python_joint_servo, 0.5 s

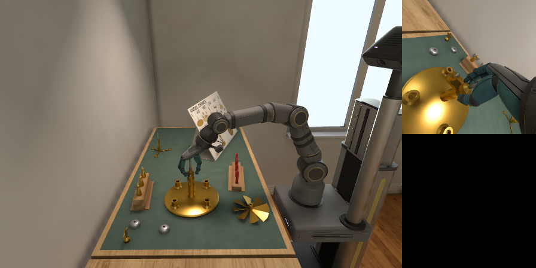R joints 6 19 22 77 -14 50 12, 575 111 927, -2 -1 -100, 99 13 -2, 30, tips 12 18 104, 20 60 106, 5 60 106. Torso joints 350. Base. Camera 533 860 1414, 0 -92 -40, -100 0 -1
arm.servo_j([0.099, 0.328, 0.392, 1.351, -0.246, 0.868, 0.203])
arm.gripper.move(0.030)
arm.move_thumb(0.012, 0.018, 0.104)
arm.move_index(0.020, 0.060, 0.106)
arm.move_middle(0.005, 0.060, 0.106)
torso.move(0.350)
base.move(0.000, 0.000, 0.000)

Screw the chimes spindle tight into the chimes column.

arm.servo_j([0.405, 0.589, 0.744, 1.081, 0.069, 1.125, -0.814])
arm.gripper.move(0.004)
arm.move_thumb(0.013, 0.024, 0.105)
arm.move_index(0.020, 0.049, 0.106)
arm.move_middle(0.005, 0.056, 0.105)
